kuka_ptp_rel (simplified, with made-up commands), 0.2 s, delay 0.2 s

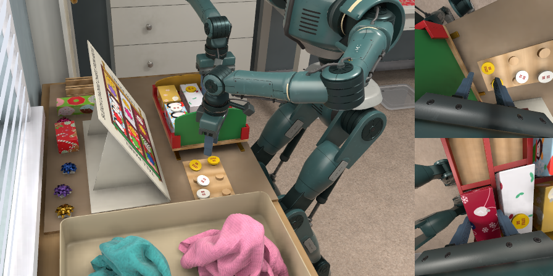R joints 89 29 -104 118 -98 78 6, 350 -71 89, 0 0 -100, 99 -11 0, 55. L joints 85 44 -101 100 -92 71 16, 462 176 71, 0 -11 -99, 64 77 -9, 45. Torso joints 357. Base. Camera 898 1142 817, -33 -76 -56, -92 38 4

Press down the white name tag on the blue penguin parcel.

R: PTP_REL {A1 -0.64, A2 -0.17, A3 -0.47, A4 -0.21, A5 -0.88, A6 -0.42, A7 0.16}
R: GRIP(45.5)
L: PTP_REL {A1 0.89, A2 5.53, A3 0.67, A4 7.38, A5 -4.60, A6 -3.65, A7 3.41}
